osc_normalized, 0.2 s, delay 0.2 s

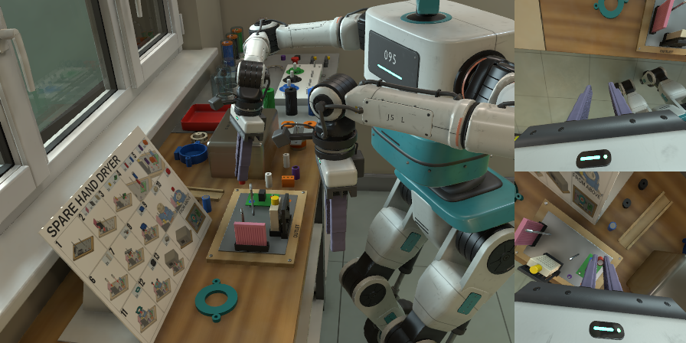R 454 -172 101, 18 0 -98, 1 -100 0, 14. L 399 270 197, 0 0 -100, -26 -97 0, 40. Base. Camera 712 955 764, -22 -84 -50, -95 30 -8

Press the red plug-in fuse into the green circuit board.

[-0.137, 0.047, -0.040, 0.010, -0.001, 0.012, 1.00, 0.000, 0.000, 0.000, 0.000, 0.000, 0.000, 0.37, 0.000, 0.000, 0.000]
